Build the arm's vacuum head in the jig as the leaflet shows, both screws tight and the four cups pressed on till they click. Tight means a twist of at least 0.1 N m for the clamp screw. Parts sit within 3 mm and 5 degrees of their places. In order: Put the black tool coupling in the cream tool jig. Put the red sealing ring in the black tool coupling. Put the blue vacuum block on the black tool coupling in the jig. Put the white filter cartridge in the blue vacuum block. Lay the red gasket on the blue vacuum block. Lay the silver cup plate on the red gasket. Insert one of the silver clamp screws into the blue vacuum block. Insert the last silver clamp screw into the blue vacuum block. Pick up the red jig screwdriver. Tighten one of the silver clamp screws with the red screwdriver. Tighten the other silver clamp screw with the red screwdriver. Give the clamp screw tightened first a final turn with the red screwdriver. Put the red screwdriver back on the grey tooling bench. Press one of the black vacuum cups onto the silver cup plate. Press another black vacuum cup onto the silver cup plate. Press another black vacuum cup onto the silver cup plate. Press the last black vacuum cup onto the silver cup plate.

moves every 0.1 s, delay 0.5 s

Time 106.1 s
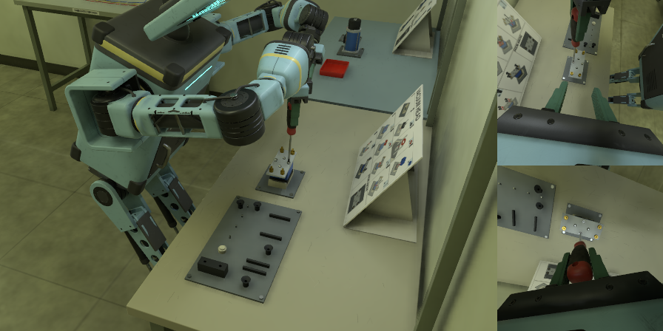C535 R535660532501600500502500600033e500618463 L541651573477575438406500534046e524630675

R499507501500560502500e498493500
R499507501500561502500e499495501
R499507501500560502500e499493502
R499507502500560502500e498492501
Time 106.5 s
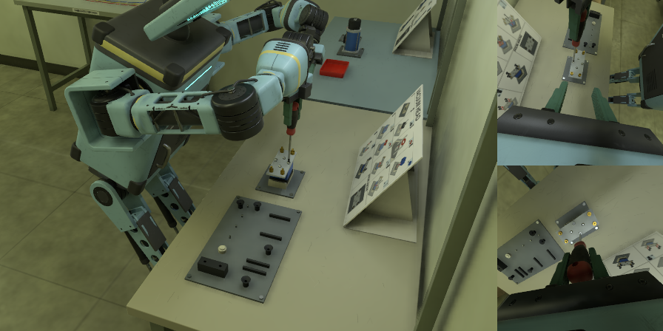C535 R534660532500600500577500564033e499614463 L541651573477575438406500534046e524630675

R500507502500560502500e498491502
R500507502501560501500e498491503
R500507502501561501500e498491503
R501507502501561501500e497492501
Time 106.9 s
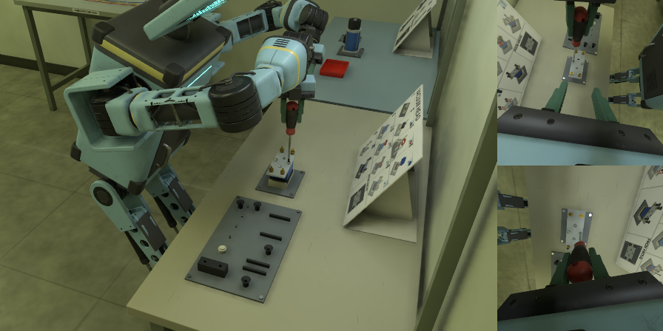C535 R534660532500600500598500481033e498610463 L541651573477575438406500534046e524630675

R502507502501561501500e497490503
R502507501501560501500e497489504
R502507501501560501500e497489504
R502507501501560501500e497490504
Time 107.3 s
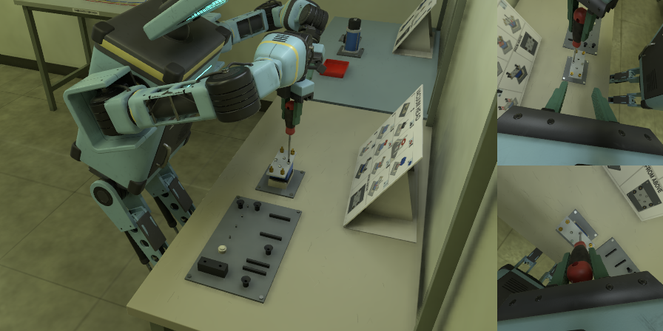C535 R534660532500600499546499411033e496605465 L541651573477575438406500534046e524630675

R502507501501561501500e496487506
R502507500500561501500e495487506
R501507500500560501500e495487506
R501507500500543500500e496491504
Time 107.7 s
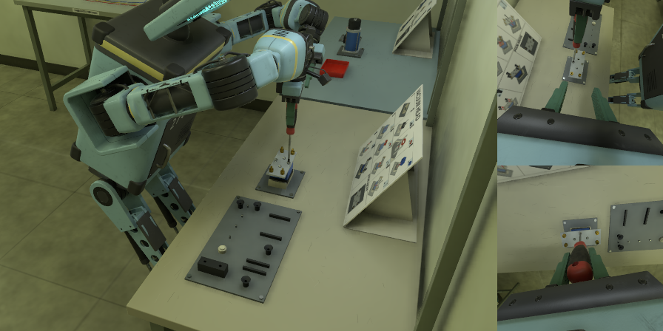C535 R534660533500600499460499408033e495599467 L541651573477575438406500534046e524630675

R501507500500518500500e499497502
Re500500500
hold
hold
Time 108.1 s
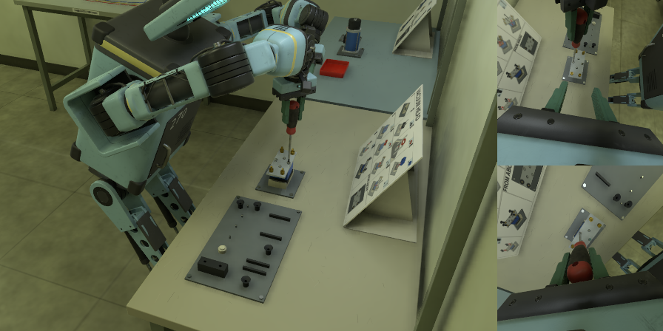C535 R535660533499600499403499475033e492593469 L541651573477575438406500534046e524630675

R500503500500498500500
R500498500500493499500
R500496500501476499500
R500496500501456499500
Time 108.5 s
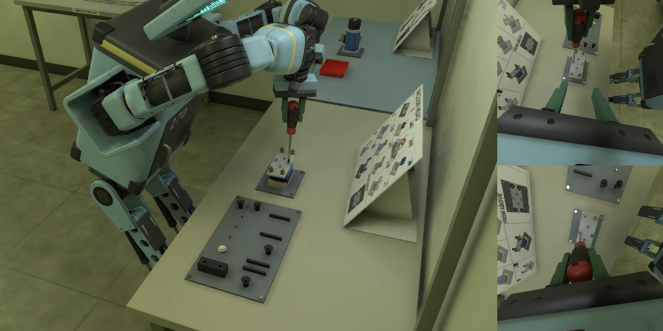C535 R535660533500600499401499490033e492591470 L541651573477575438406500534046e524630675

R499499500500445499500e505514493
R499500500499442499500
R499500500500442499500e505513496
R499501500500442499500
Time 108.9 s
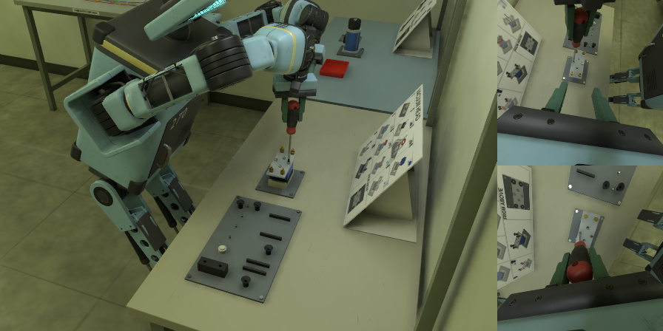C535 R535659533500600500404500473033e492593469 L541651573477575438406500534046e524630675

R499501499500442499500
R499500499500442499500e503512495
R499500499500442499500
R499500499500442499500
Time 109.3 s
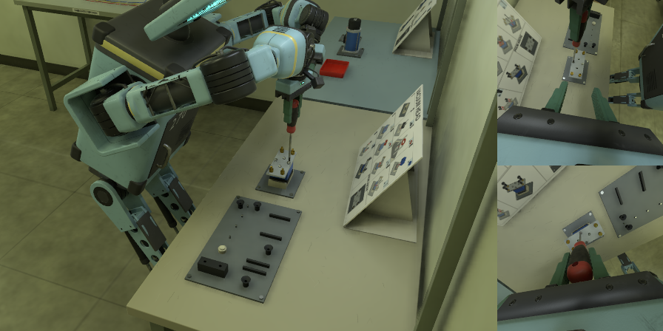C535 R534659533500600500457500410033e494599466 L541651573477575438406500534046e524630675

R500500498500442499500e503511497
R500500498500442499500
R500500499500441498500
R500501499500442498500e503510499
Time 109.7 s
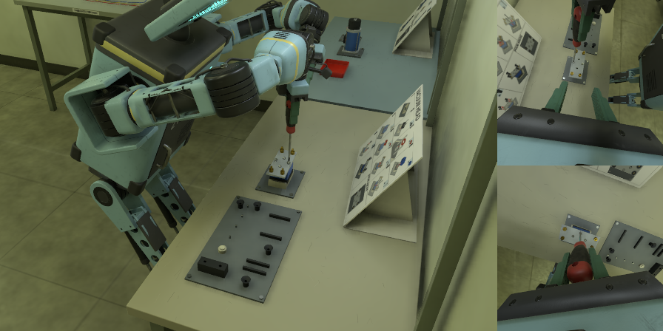C535 R534659533500600500543500409033e496605465 L541651573477575438406500534046e524630675

R501500499500442499500
R501500499500442499500e502509499
R501500500500442499500
R501500500500442498500
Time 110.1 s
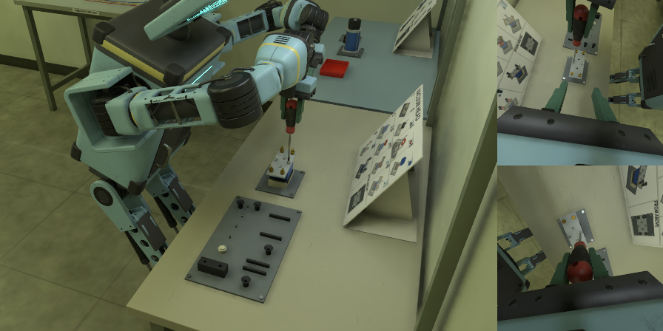C535 R534659532500600500597500476033e498611463 L541651573477575438406500534046e524630675

R501501500500442499500e503508502
R501500500500441499500
R501500501500441499500e502505502
R501500500500442498500
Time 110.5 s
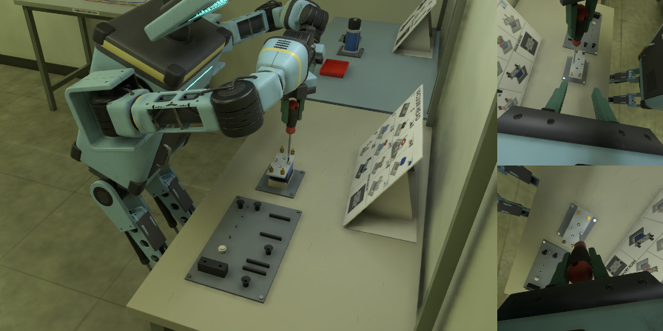C535 R534659532500600500580500559033e499615463 L541651573477575438406500534046e524630675

R501503500500459499500
R500509500
R500509500500514500500e497490498
R499510500500541501500e495483497
